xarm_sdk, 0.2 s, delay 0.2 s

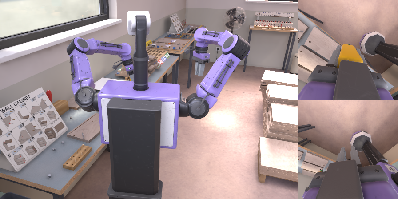R 461 -278 1171, -1 0 -100, -85 -53 0, 19. L 569 119 1060, 8 -25 -97, -96 -29 0, 46. Base. Camera -986 -146 1663, 90 10 -42, 11 -99 1
right.set_servo_cartesian([460.7, -278.3, 1171.1, 179.7, 0.3, -58.0])
right.set_gripper_position(170)
left.set_servo_cartesian([568.8, 118.5, 1059.6, -180.0, -15.1, -73.2])
left.set_gripper_position(419)
base.move(0.0, 0.0, 0.0)

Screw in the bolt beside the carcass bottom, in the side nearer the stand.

right.set_servo_cartesian([460.1, -277.3, 1171.9, 179.8, 0.3, -58.0])
left.set_servo_cartesian([567.9, 119.2, 1061.0, -179.9, -15.1, -73.2])
left.set_gripper_position(329)
base.move(0.1, 0.0, 11.5)
